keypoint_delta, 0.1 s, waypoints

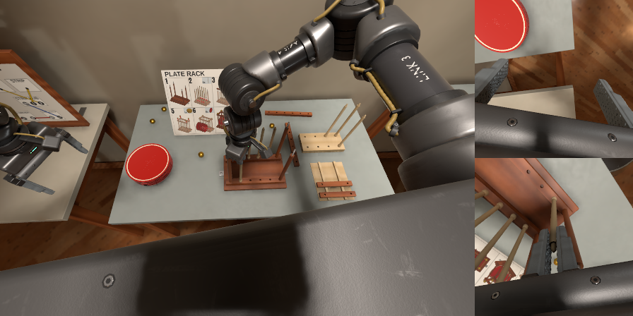R 12 561 306, 0 100 0, -47 0 -88, 9. L -439 440 211, 0 100 0, -33 0 -94, 110. Base. Head -11 61. Camera 1573, 0 88 48, 100 0 0

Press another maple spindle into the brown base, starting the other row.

R500496501495500491504500506 L500500502500500501501499501 B501500500
